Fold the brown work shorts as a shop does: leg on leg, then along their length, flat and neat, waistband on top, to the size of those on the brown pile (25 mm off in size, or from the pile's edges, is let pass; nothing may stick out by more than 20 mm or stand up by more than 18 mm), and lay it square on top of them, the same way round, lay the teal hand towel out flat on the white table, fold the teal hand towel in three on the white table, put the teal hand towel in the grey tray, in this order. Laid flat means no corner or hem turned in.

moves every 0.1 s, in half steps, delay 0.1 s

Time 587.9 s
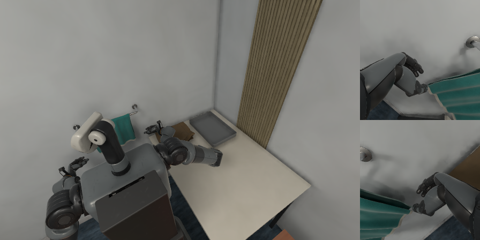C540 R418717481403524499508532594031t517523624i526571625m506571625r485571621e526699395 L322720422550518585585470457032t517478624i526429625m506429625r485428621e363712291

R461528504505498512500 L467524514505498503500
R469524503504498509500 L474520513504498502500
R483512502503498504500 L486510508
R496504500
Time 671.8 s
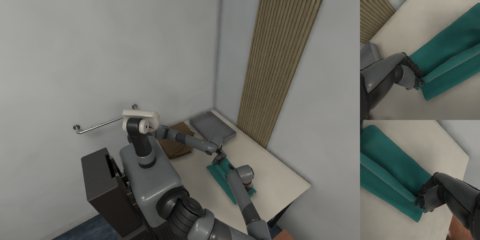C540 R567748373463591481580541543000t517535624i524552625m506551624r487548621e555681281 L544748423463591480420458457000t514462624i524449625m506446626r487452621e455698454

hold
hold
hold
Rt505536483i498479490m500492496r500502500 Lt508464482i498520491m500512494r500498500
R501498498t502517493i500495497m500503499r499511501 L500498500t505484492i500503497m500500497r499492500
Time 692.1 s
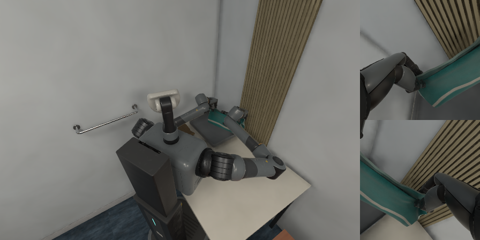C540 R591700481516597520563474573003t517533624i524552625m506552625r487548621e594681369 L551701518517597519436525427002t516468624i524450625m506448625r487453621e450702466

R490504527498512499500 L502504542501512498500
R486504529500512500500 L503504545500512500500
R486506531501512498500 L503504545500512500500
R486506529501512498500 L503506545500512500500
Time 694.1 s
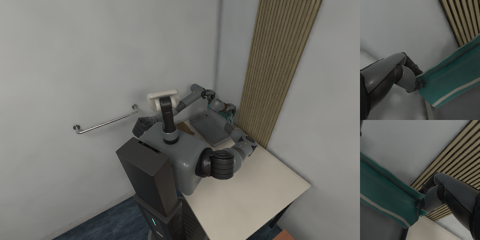C540 R580707505523597513584474547003t516533624i524552625m506553625r487548621e574681401 L554707553523596512416526453002t517468624i524450625m506449626r487453621e456685477

hold
hold
hold
hold
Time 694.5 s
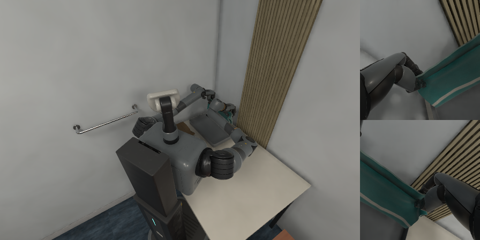C540 R580708505523597513584474547003t516533624i524552625m506553625r487548621e575681401 L554708553523596512416526453002t517468624i524450625m506449626r487453621e456685477

hold
hold
hold
R504506502 L501506503
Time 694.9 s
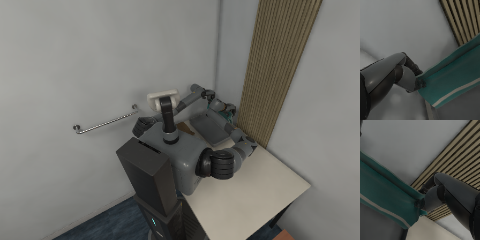C540 R580708505523597513584474547003t516533624i524552625m506553625r487548621e575681401 L554708553523596512416526453002t517468624i524450625m506449626r487453621e456685477

R507512504 L506512506
R509518505 L509516505
R510520503 L507518504
R506520501 L505522503
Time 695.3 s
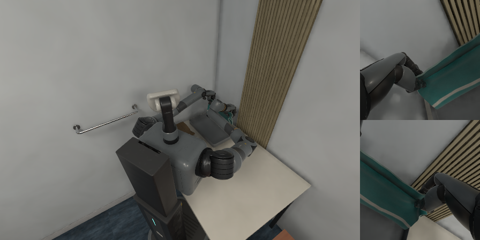C540 R581711506523597512584474547003t516533624i524552625m506553625r487548621e574682401 L555710553523597512416526453002t517468624i524450625m506449626r487453621e458684477

R504522502 L504522505
R504524502 L503524504
R501526498 L499526502
R496528495 L495528497
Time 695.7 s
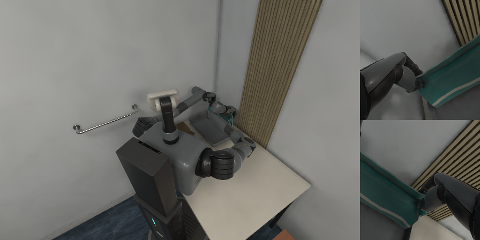C540 R582715506523597512584474547003t516533624i524552625m506553625r487548621e573684400 L556716554523597512416526453002t517468624i524450625m506449626r487453621e460685476

R492530493 L489528494
R489528492e500508496 L486528492
R484528491 L484526491
R482526488 L481526489
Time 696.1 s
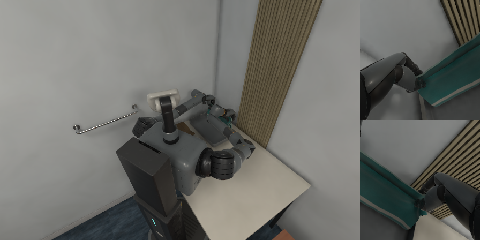C540 R580722505523597513584474547003t516533624i524552625m506553625r487548621e572686399 L554722553523597512416526453002t517468624i524450625m506449626r487453621e457689474

R478526486 L477524488
R474524486501500498500 L474522486
R472522485 L472522485501500498500
R475522484 L472522485
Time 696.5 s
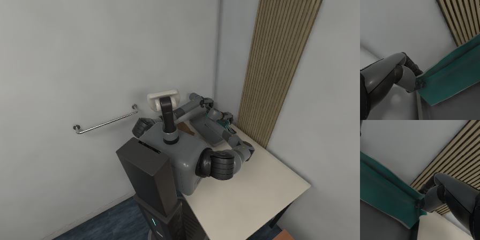C540 R575727502524596513584473547003t516533624i524552625m506553625r487548621e571689397 L549727550523596513416527453002t517468624i524450625m506449626r487453621e451694472

R475522484501500498500 L474524486
R476522485 L474524486
R476524485 L475524487
R475524487 L475522487
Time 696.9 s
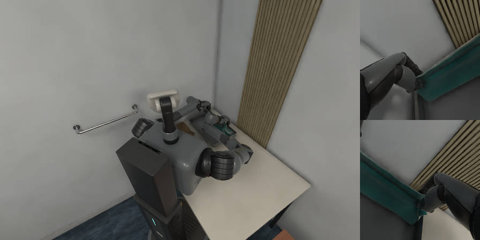C540 R570732499524596514584472547003t516533624i524552625m506553625r487548621e570693396 L543732547524596513416527453002t517468624i524450625m506449626r487453621e444699470

R477524488 L475524487
R479524489 L477524488
R480524487e497508496 L479524489
R482524488 L482524488
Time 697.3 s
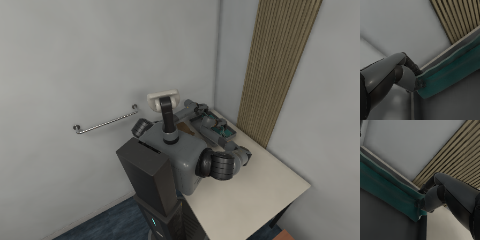C540 R565738497524596514584472547003t516533624i524552625m506553625r487548621e568695395 L538738544524596513416527453002t517468624i524450625m506449626r487453621e439702467

R483522489 L483524489
R484522491499500502500 L484522491
R484524491 L484524491
R487522491499500502500 L488522493
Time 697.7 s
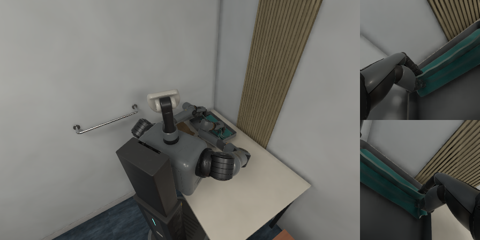C540 R561743495524596513584473547003t516533624i524552625m506553625r487548621e567698394 L534743542524596513416527453002t517468624i524450625m506449626r487453621e436705465

R489520492 L489520494499500502500
R489520494 L489518494
R491518495 L489518494
R493516496499500502500 L491516495
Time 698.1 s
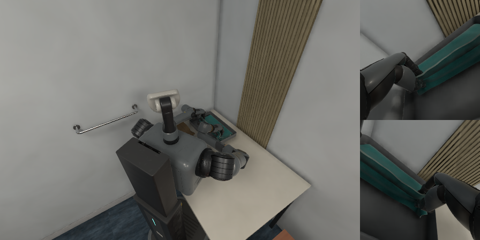C540 R558747493523596513584473547003t516533624i524552625m506553625r487548621e565699393 L532747541523596513416526453002t517468624i524450625m506449626r487453621e434706463

R496514495 L495514497
R497508496 L496508498
hold
L500500500
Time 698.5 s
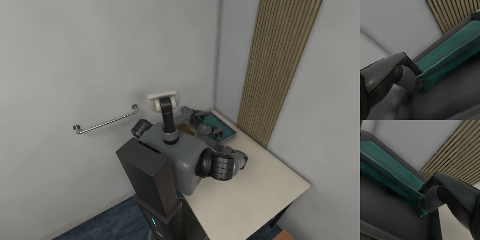C540 R558750493523597513584474547003t516533624i524552625m506553625r487548621e564700393 L531750540523596513416526453002t517468624i524450625m506449626r487453621e434707462

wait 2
R496500498 L496500498499500502500
R493502496499500502500 L491500495
R491502495 L488502493498500504500
R492500493499500502500 L489502494
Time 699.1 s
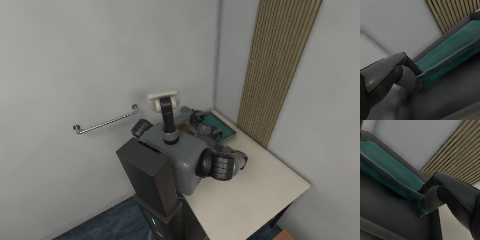C540 R557750492522597512585475547003t516533624i524552625m506553625r487548621e564701393 L530750540522597512416525453002t517468624i524450625m506449626r487453621e433707462

hold
R498500499 L498500499
R500500500
hold
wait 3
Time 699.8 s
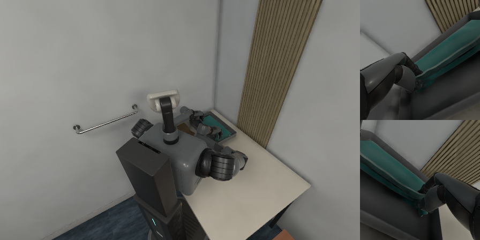C540 R556750491521597512585476547003t516533624i524552625m506553625r487548621e564701393 L529750539521597512415524453002t517468624i524450625m506449626r487453621e432707462

R498500499498500504500t506539481i498476488 L496500500498500504500t505459481i498523489m500513493r500499500
R495500497497500505500t504527489i499487494m500496497r499507501 L494500499497500505500t503472488i499510495m500504496r499493501
R495500497496500507500t502504497i501508500m500511499r499517501 L495500497496502507500t501495497i501491500m500488500r499484501
R495498497496500507500t501489499i502519499m500517500r498519500 L495500497496502507500t500510499i502479500m500480500r498481501
R495498497496500507500t501485500i502519500m500514499r498519500e504494502 L495500497496500507500t500514499i502479499m500483499r498481499
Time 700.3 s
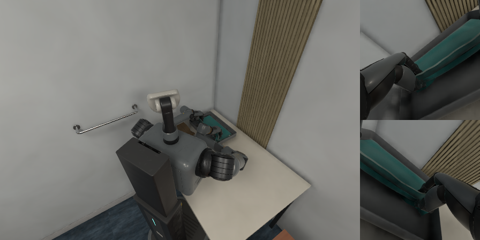C540 R555750491517598510586480548007t517534623i524557626m506559624r486559622e564701392 L528750539518598509414520453007t517467623i524444625m506442625r486442622e432706463

R496498495496500507500t500484501i502517499m500513500r499511499 L496498495497500505500t500515500i502482499m500487499
R495498497497500505500t500493500i501506499m500506500 L497498496497500505500t500506501i501494500m500495500
R495498497497500505500t500499500i500500499 L497498496496500507500
R495498497496500507500i500498500 L495498497496500507500t500498500i500502500
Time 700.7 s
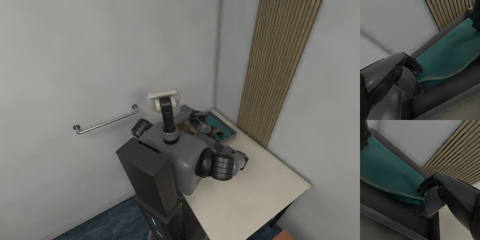C540 R553750490513599507586485548039t517519623i526575624m506574624r485573621e564700392 L526750538513599507414515452039t517481624i526425624m506426625r485427621e432705464

R496498498496500507500 L495498497496500507500m500501500
R496498498496500507500 L495498497496500507500i500501500
R495498497496500507500 L495498497496500507500
R495498497495500504500 L495498497497500505500
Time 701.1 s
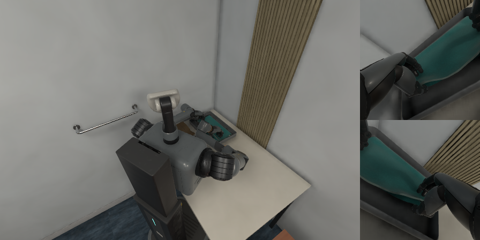C540 R552749490507600505587491548037t517520623i526573624m506574624r485573621e564700392 L525749537508600504413509452036t517479623i526427624m506427625r485426621e433704465

R495496497495500504500 L495496497497500505500
R493494496498500504500 L495492497
R491490495 L493490496
R494482494 L493484496
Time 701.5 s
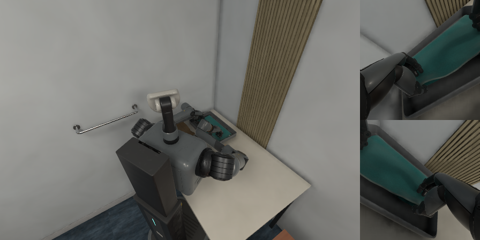C540 R551748489505600502587495549037t517520623i526573624m506574624r485573621e564701392 L524748536505600502413505452036t517479623i526427625m506427625r485426621e432703466

R495476497 L494476494
R496468498 L496468498
R500460500 L500462500
R504454502 L502454501
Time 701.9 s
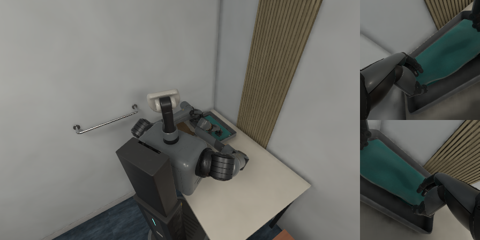C540 R550742488505600503587495549037t517520623i526573624m506574624r485573621e565700393 L523743536505600503413506451036t517479623i526427625m506427625r485426621e430702466

R505450503e513482509 L505450503
R507448504 L507446504
R507450504 L509448505
R507456504 L507456504
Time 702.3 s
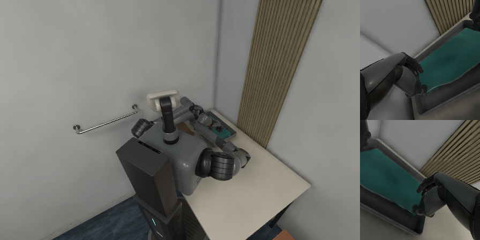C540 R551732489505600503587494549037t517520623i526573624m506574624r485573621e567696395 L524732536505600503413506451036t517479623i526427625m506427625r485426621e431699469

R507466504 L505466503
R504480502 L504482502
L502492501
hold
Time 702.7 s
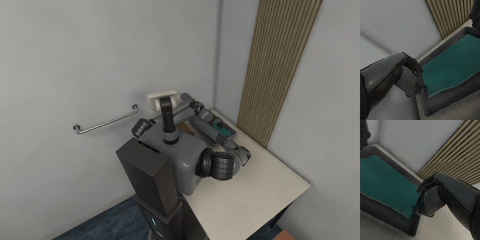C540 R552725489505600503587495549037t517520623i526573624m506574624r485573621e568695396 L525726537505600502413506451036t517479623i526427625m506427625r485426621e432697471

hold
R508494489501500498500t500497500i500503500m500503500r500503500 L506494489t500503500i500497500m500497500r500497500
R518486476502498496500t500491500i501509500m500509500r499509500 L514484478501500498500t500509500i501492500m500491500r499492500
R528482465502498496500t500486500i501514500m500514500r499514500 L519478469502498496500t500514500i501487500m500486500r499487500
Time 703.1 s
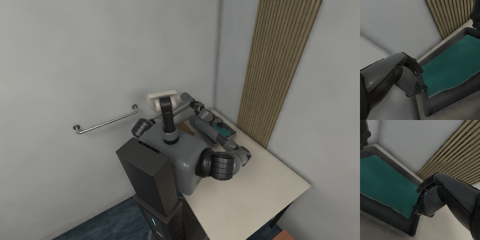C540 R553725488506600503587494549040t517519623i526575625m506575624r485575621e570695393 L526725536505600502413506451039t517481623i526425625m506425625r485425621e432698470

R533480461503498495500t500483500i502517500m500516500r499516500 L523474462503498495500t500517500i502484500m500484500r499484500
R537478457503496495500t500482500i502517500m500517500r498517500e539496457 L525474459503498495500t500518500i502483500m500483500r498483500e496504495
R541474454504496493500t500483499i501513500m500517500r498517500e542494452 L527472455503500495500t500518500i502483500m500483500r498483500e499504497
R546474450504496493500t500486498i501510500m500514500r499511500e540496447 L529470450503500495500t500515499i501487499m500485500r499486500
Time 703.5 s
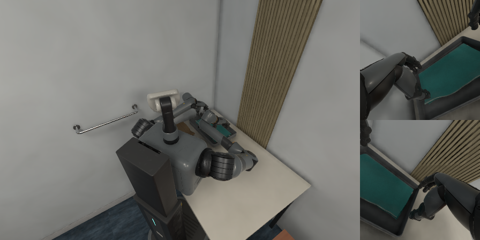C540 R561720479510599506585489551082t517498624i528596625m506596625r483596621e578695384 L531719528509599505414510450080t517501624i528405625m506405625r483405621e432699469

R548476449504496493500i501506499r499507500e538494443 L532470445503498495500i501492498
R552478446504496493500i501505499r500504500e536492438 L533470443503498495500m500496499
R552476446504496493500e535490432 L534470441504498493500r500499500
R552478446505496491500e534486430 L534472441504498493500
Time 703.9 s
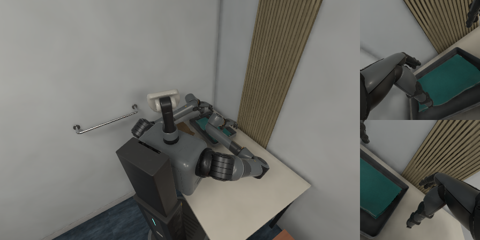C540 R572714468515598510583482553096t517487622i529606624m506607625r482606621e586694370 L538712516513599508415515450096t517513622i529397624m506393625r482394621e434702467

R555480445505496491500e531482426 L536474438504498493500
R554484447504496493500e526480423 L536474438505496491500
R554484450506496494500e521476423 L536476438505496491500
R555486453506496494500e518470425 L534478441504498493500
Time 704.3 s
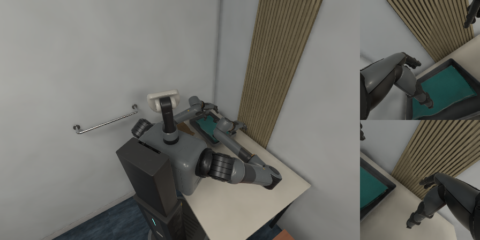C540 R584710457520597514580475555096t517487622i529606623m506607625r482607621e592689353 L546707503519598512418522448096t517513622i529398625m506393624r482393621e439705464

R553488456504496493500 L533480443504498493500
R549488460504498493500 L531484446504496493500
R544490465506498494500 L527486451504498493500
R537492470505496496500 L523488458505498496500
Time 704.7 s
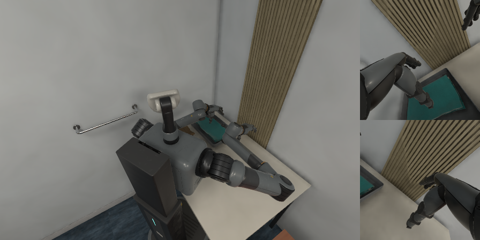C540 R595707448525595519577469556096t517487622i529606623m506607625r482607621e594683338 L554703491524596515420528447096t517513622i529398625m506393624r482393621e444707461

R529496477503498495500 L518492467502498496500
R517498486 L511496481
R506498497
hold
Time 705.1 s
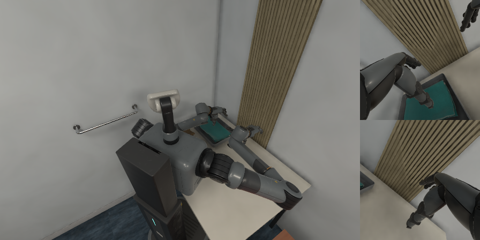C540 R600706443527594521575466557096t517487622i529606623m506607625r482607621e594680332 L557701485525595517421531446096t517513622i529398625m506393624r482393621e447708460

hold
L500500500
hold
hold
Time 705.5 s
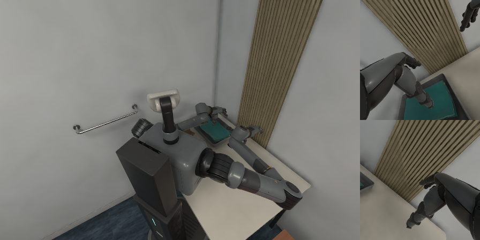C540 R600706444527594521575466556096t517487622i529606623m506607625r482607621e594680333 L557701485525595517421530447096t517513622i529398625m506393624r482393621e446708460

hold
L500500500
hold
hold
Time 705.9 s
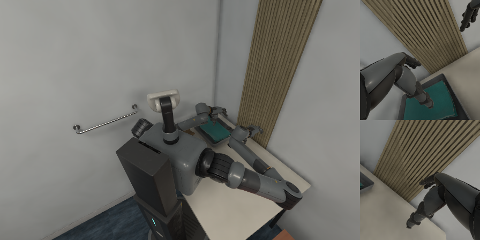C540 R600706444527594521575466556096t517487622i529606623m506607625r482607621e594680333 L557701485525595517421530447096t517513622i529398625m506393624r482393621e447708460

hold
hold
hold
hold
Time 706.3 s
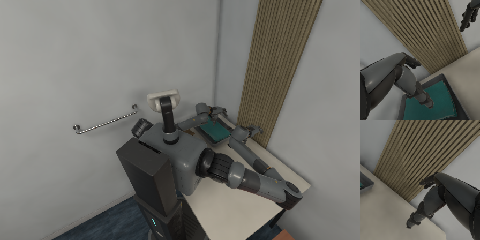C540 R600706444527594521575466556096t517487622i529606623m506607625r482607621e594680333 L557701485525595517421530447096t517513622i529398625m506393624r482393621e447708460

done
